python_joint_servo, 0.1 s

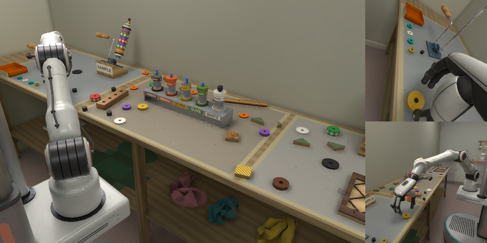R joints -65 48 55 -10 47 -17, 392 763 862, 1 0 -100, 38 93 0, 66, tips 21 23 176, 34 110 178, 9 110 177, -14 57 93, -30 55 84. Torso joints 375. Base. Camera -250 -747 1518, 63 59 -50, 69 -73 1
arm.servo_j([-1.127, 0.830, 0.960, -0.166, 0.817, -0.297])
arm.gripper.move(0.066)
arm.move_thumb(0.021, 0.023, 0.176)
arm.move_index(0.034, 0.110, 0.178)
arm.move_middle(0.009, 0.110, 0.177)
arm.move_ring(-0.014, 0.057, 0.093)
arm.move_little(-0.030, 0.055, 0.084)
torso.move(0.375)
base.move(0.000, 0.000, 0.000)

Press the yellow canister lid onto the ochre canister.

arm.servo_j([-1.126, 0.834, 0.967, -0.160, 0.804, -0.295])
arm.move_index(0.034, 0.109, 0.178)
arm.move_middle(0.009, 0.109, 0.177)
